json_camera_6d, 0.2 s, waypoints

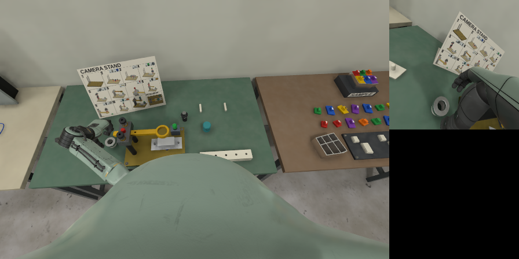R -471 38 938, 2 50 87, 10 -87 49, 82, tips 19 5 149, 31 107 150, 8 106 150, -13 48 79. Base. Camera 942, 0 -49 -87
{"arm": {"position": [-0.471, 0.038, 0.938], "rotation": [-0.995, -0.080, 0.066, 0.102, -0.865, 0.491], "gripper": 0.082, "thumb": [0.019, 0.005, 0.149], "index": [0.031, 0.107, 0.150], "middle": [0.008, 0.106, 0.150], "ring": [-0.013, 0.048, 0.079]}, "base": [0.000, 0.000, 0.000]}

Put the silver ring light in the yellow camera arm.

{"arm": {"position": [-0.474, 0.046, 0.956], "rotation": [-0.994, -0.092, 0.062, 0.110, -0.868, 0.484], "gripper": 0.082, "thumb": [0.020, 0.005, 0.149], "index": [0.031, 0.107, 0.150], "middle": [0.008, 0.106, 0.150], "ring": [-0.013, 0.049, 0.079]}, "base": [0.000, 0.000, 0.000]}
